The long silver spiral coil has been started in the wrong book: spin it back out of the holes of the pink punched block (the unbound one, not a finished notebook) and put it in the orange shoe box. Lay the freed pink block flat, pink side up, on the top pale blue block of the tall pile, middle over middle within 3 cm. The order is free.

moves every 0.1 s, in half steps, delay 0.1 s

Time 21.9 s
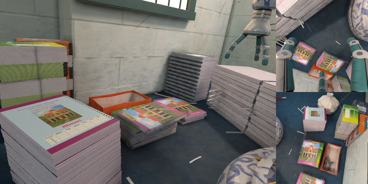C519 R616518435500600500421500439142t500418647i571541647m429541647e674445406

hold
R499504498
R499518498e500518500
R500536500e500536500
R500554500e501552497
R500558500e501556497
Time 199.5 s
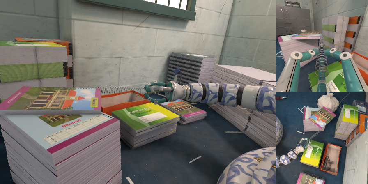C519 R515561428401500483485543589018t500481645i514508644m485508645e634549397

R502498499626500520500e490506490
R502498499624498521500
R501498502609498517500t500511495i492493496m511492493
R501498502571500511500
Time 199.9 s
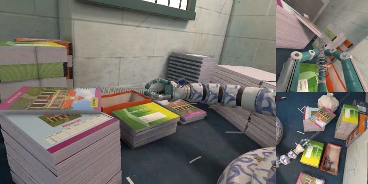C519 R515561428402500483484464592018t500481645i514508644m485508645e631551394

R498498501535500505500
Rt500510496i494493497m510493494
Rt500507497i497495499m507495496
hold
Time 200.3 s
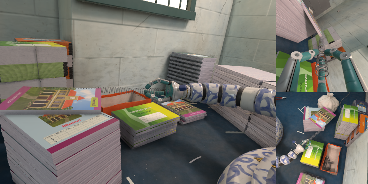C519 R515560428402500482485450585019t500481646i515507645m485508645e631551393

Rt500507497i497496498m506496496
R500506500t500503499i498498499m503498499
R500514500501500497500t500499500i499500499m499500500
R497526499501500494500t500497500i501501500m498501500
R496536501502500492500t500495500i503502500m496502500
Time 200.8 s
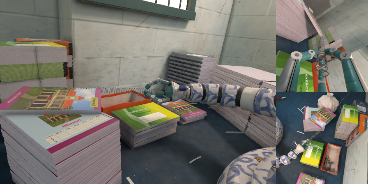C519 R515561428402500482485450585021t500480646i516508645m484508646e630551393

R496538501502500492500t500491500i509506500m491506500
R496532501t500491501i509506501m491506501
R498520501501500494500t500495501i507505501m494505501
hold
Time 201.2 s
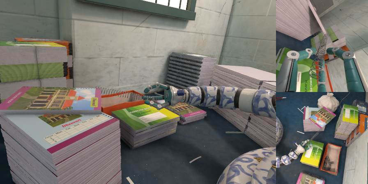C519 R515568428402504482483450585038t500471646i522512645m477513646e629552394

hold
hold
R499500498458502492500
R499502498418504487500e508496512
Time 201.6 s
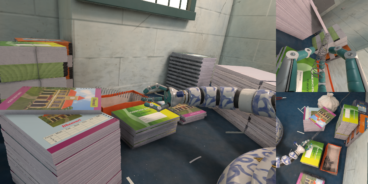C519 R515569428402505482482450585043t500470647i526514646m475515647e629552394

R499502498386506479500
R499500498379506480500
R500498500378508478500
R500496500376508479500
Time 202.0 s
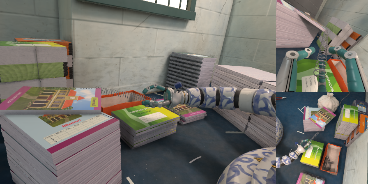C519 R514570428402505482482503598043t500470647i526514646m475515647e631551396

R499496498375506477500e511490516
R499498498373506478500
R499498498372506477500
R499500498372508477500
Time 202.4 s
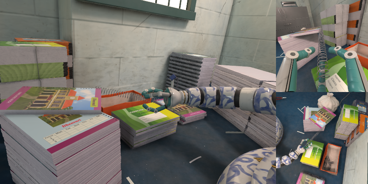C519 R514569428402505482491570571043t500470647i526514646m475515647e632550398

R500500500374508476500e511486516
R500500500375508477500
R501498497373506478500
R502500499373506478500
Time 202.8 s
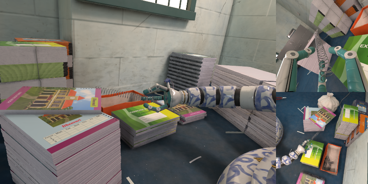C519 R514569428402505482505600504043t500470647i526514646m475515647e634548401

R502500499372506477500e511486519
R502500499369508476500
R499500498368508475500
R500498500366508476500
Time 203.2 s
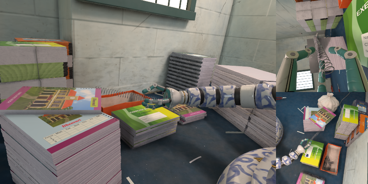C519 R514569428402505482516574435043t500470647i526514646m475515647e635546404

R498498501368508477500e506480523
R500498500368508477500
R497498499380506478500
R499496498419504485500
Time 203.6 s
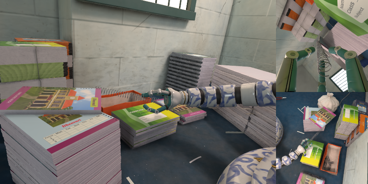C519 R515570428402505483518504402043t500470647i526514646m475515647e637543407

hold
hold
hold
hold
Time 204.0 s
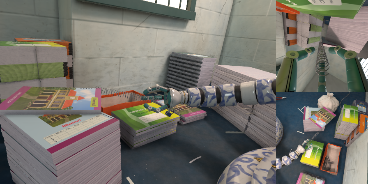C519 R514569428402505483515468406043t500470647i526514646m475515647e637542408

Rt500509500i494497501m507496500
Rt500503499i498499500m503498499
Rt500502500i499500500m501499500
Rt500505500i495498500m504497500
Rt500504500i496498500m503498500
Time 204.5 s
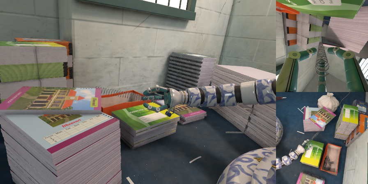C519 R514569428402505483515468406036t500474646i523513646m478513646e637542408

Rt500505500m504498500
Rt500504500i496497500m504498500
Rt500505498i495497498m505497498
Rt500501500i499499500m501500500
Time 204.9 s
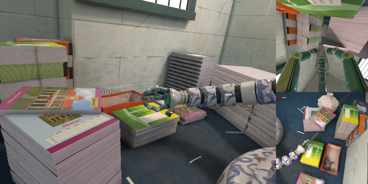C519 R514569428402505483515468406027t500480647i519511647m481511647e637542408

Rt500503499i497498499m504498499
Rt500506498i493496497m508495497
Rt500511495i487493493m513492493
Rt500509496i488494494
R500496500t500505498i493496497m508495496
R500492500498500501500i494497497m507496497
R503482501m506496497
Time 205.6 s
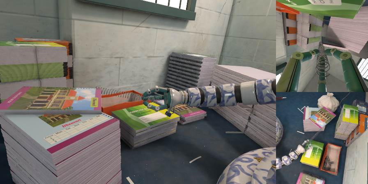C519 R514569428402505483515468406020t500483646i516509646m484509646e637542408

R503472501498500504500t500504498i494497497
R504464499499500506500
R503462501500500507500
R503466501500500507500
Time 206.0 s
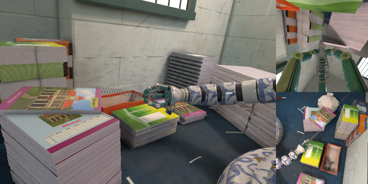C519 R515565428402503483515468407020t500483645i516509645m484510646e639540408

R503474501513498508500t500505498i493496497m508495496
R503486501550498512500m508494496
R503494501590498518500t500506498m509494496
R503498501620500522500
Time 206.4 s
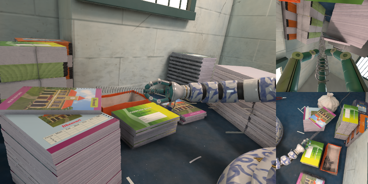C519 R515561428402500482517483403020t500483645i515509645m484509646e639541408

R503498501629500525500i492495496m510494495e494520480
R502498499632500525500t500507497m511493494
R500496500631500524500i491495495
R500496500632500523500t500506497i492495496m510493494
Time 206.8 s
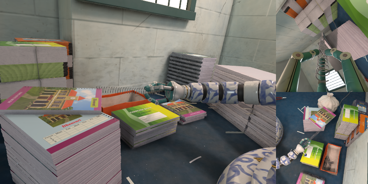C519 R516561428402500482516547413019t500483646i515509645m484510646e638544405

R501496502632500523500t500506498i493496497m509494495
R502498499632500523500e491514484
R503500501632500523500i492495496m510493494
R502500499631498524500
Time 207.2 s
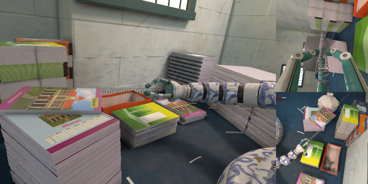C519 R516560428401500483503598481019t500483646i515509645m484509646e637547400

R503500501631498524500t500506498i494496497m509494495
R503500501630498522500t500505498m508495496
R503502501627500522500i495497498e490510485
R503500501627500522500m507496496
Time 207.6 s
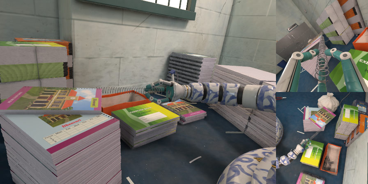C519 R516560428402500482491588546019t500482646i515509645m484509646e635549398

R502500499625500523500t500505498i496497499
R502498499625500523500i496497498m506496497e491506487
R500498500625500523500
R501498502627500522500t500504498
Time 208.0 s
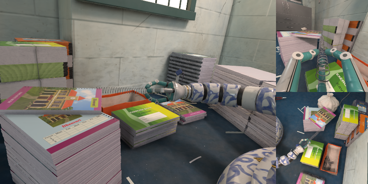C519 R516561428402500482483533593020t500482646i516509646m484509646e633550395

R501498502627500522500
R501498502626500520500
R502498499624500521500t500506497i494497497m508495496e492504491
R502498499621500520500t500507497i493496497m509494495
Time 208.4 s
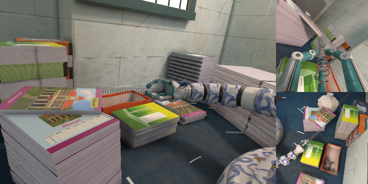C519 R517561428402500482484460590020t500482646i515508645m484509646e631551393

R502498499617500521500t500508497i492496497m510493495e498502497
R500498500614500521500t500508497i492495496m511493494
R501498502611500520500e501500502
R501498502610500518500
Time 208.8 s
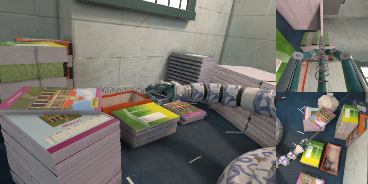C519 R517561428402500482492410543019t500483646i515509645m484509646e630552392

R501498502610500518500t500507497i493495497m510494495e507498503
R500498500610502518500i494496497m509494495
R502498499610502518500t500506497e506500501
R502498499609502520500
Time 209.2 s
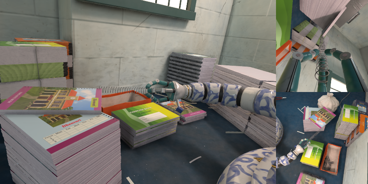C519 R517561429402500482503402480019t500483646i515508645m484509646e630552392

R502498499610500518500e503500501
R502498499609500520500e501500502
R502498499609500520500t500508497i492495496m511493494
R502500499583500515500i491495496
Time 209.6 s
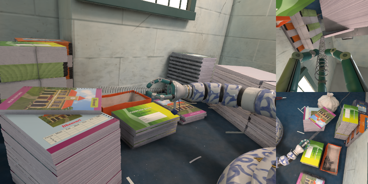C519 R517560429402500482513435425020t500482646i515508645m484509646e630552392

R500498500550500509500
Ri492495496
Rt500505498i496497498m507495496
hold
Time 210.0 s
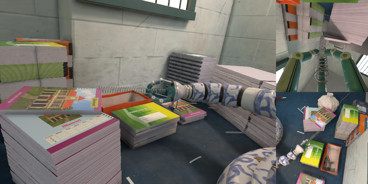C519 R517560429402500482517467407019t500483646i515509645m484509646e630552391

Ri497497499m507496497
R500502500t500503499i497498499m504497498
R499506498501500497500t500501500i499500500m501499500
R498516497501500494500t500498500i500501500m499500500
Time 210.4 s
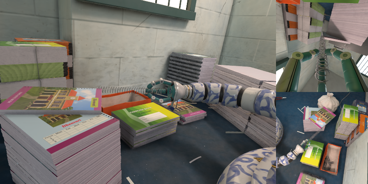C519 R517561429402500482517467407020t500482646i516509646m484509646e630552391

R497526495503500491500t500498500i501501500m498501500
R497538495504502488500
R494544495504502485500
R495542493503502483500
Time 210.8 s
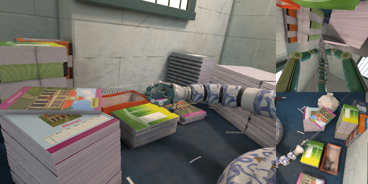C519 R517565428402505483515468406024t500480646i517510646m482510646e630552391

R495534493503500486500
R497524495502500489500
Ri500500499
Re505498504
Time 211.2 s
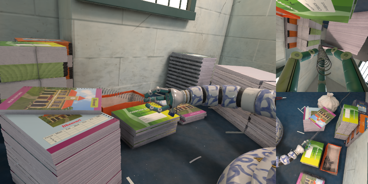C519 R516571427402513483512468406025t500480646i517510646m481510646e630552391

hold
R500500500m501499499
Rt500500499
hold
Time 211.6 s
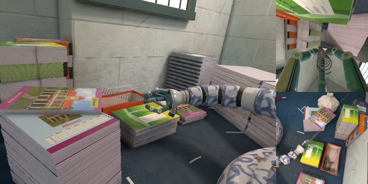C519 R516572427402514483512468406025t500480646i518510645m481510646e630552392

hold
R499502498t500490500i508504500m493505500
R499504498501500497500t500480500i517510500m484510500
R497508499502500492500t500483501i516509501
R497510499502500489500t500491501i509506501m490506501
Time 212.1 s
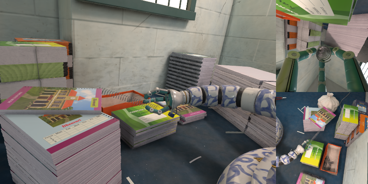C519 R516573427402514483511468406040t500471646i524514645m476513646e630552392

R496512498i503502501m497502501
R497510495501500494500
R498506497
R499502498501500497500
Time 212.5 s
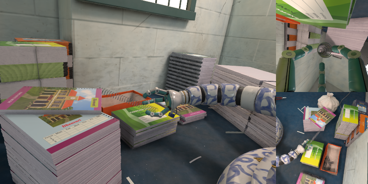C519 R515575427403519484510469406061t500462647i533519647m467519647e631551393

hold
hold
hold
R503502501502500496500t500492500i507504500m493504500
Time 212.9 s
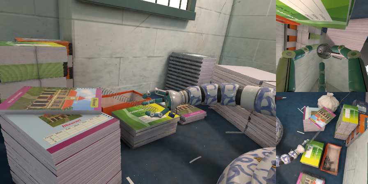C519 R515575427404520484509469406061t500462647i533519647m467519647e631551393

R506508501502500492500
R509514503501500487500i506503500
R512518504501502484500
R513518505501502484500
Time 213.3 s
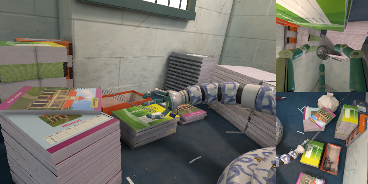C519 R516577427405525484508469405075t500454647i539523647m461523647e632550394

R512516504497502485500
R507510503465512485500e513488515
R504504502431524485500e511490512
R500500500403534482500
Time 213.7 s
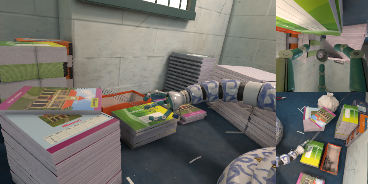C519 R518580428407533485499454411076t500454647i540523647m460523647e634547397

R499498498391538483500
R501498497387538481500
R502498499385540482500e507494510
R500498500384540481500
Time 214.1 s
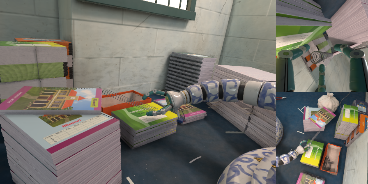C519 R518580428407532484476412460076t500454647i540523647m460523647e635547398

R500500500383540482500
R498498501383542482500
R500498500383542482500e508494512
R500498500384542481500
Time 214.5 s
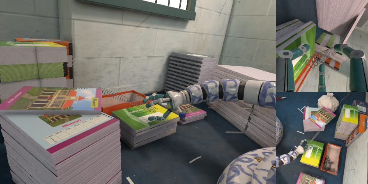C519 R518580428407532484464412532076t500454647i540523647m460523647e636545399

R500500500384540481500
R499498498383540482500
R499498498383540482500e505490514
R500498500383540482500
